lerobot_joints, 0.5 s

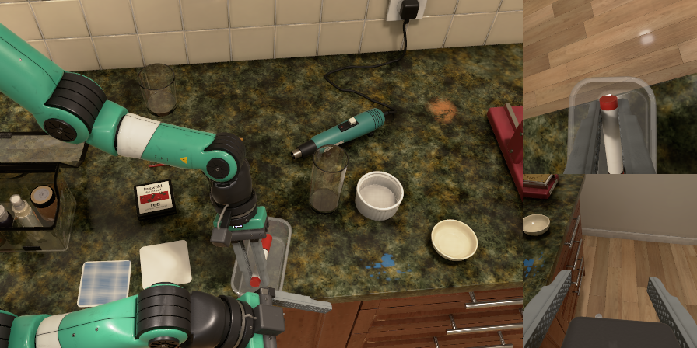R joints 0 13 100 0 -55 0, 535 -200 1111, 84 0 -54, 0 -100 0, 80. L joints -18 34 50 -157 68 -91, 451 -37 969, 17 -44 -88, -95 15 -26, 16. Torso joints 555. Base. Camera 422 -465 1896, 5 57 -82, 100 -9 0
{"right_j1.pos": 0.0, "right_j2.pos": 12.8, "right_j3.pos": 99.6, "right_j4.pos": 0.0, "right_j5.pos": -55.0, "right_j6.pos": 0.0, "right_grip.pos": 100, "left_j1.pos": -17.6, "left_j2.pos": 34.5, "left_j3.pos": 50.0, "left_j4.pos": -156.7, "left_j5.pos": 67.7, "left_j6.pos": -90.5, "left_grip.pos": 20, "t1.pos": 554.8, "forward.pos": 0.0, "left.pos": 0.0, "turn_left.pos": 0.0}

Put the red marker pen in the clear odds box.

{"right_j1.pos": 0.0, "right_j2.pos": 12.9, "right_j3.pos": 99.6, "right_j4.pos": 0.0, "right_j5.pos": -55.0, "right_j6.pos": 0.0, "right_grip.pos": 100, "left_j1.pos": -17.6, "left_j2.pos": 34.6, "left_j3.pos": 49.3, "left_j4.pos": -156.7, "left_j5.pos": 67.2, "left_j6.pos": -90.7, "left_grip.pos": 33, "t1.pos": 554.8, "forward.pos": 0.0, "left.pos": 0.0, "turn_left.pos": 0.0}
